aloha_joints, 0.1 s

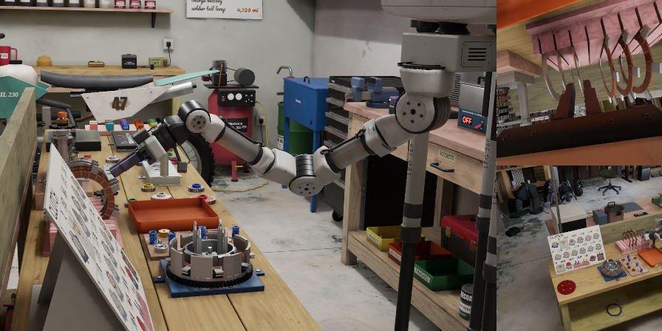R joints 62 52 -52 94 32 -68 16, 904 -280 136, 81 -17 -56, 20 98 0, 16. Torso joints 673. Base. Camera 1329 1306 511, -43 -88 -22, -90 43 2
[1.086, 0.915, -0.914, 1.646, 0.553, -1.188, 0.285, 0.14, 0.673, 0.000, 0.000, 0.000]

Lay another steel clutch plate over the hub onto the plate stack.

[1.083, 0.915, -0.914, 1.638, 0.551, -1.183, 0.284, 0.14, 0.673, 0.000, 0.000, 0.000]
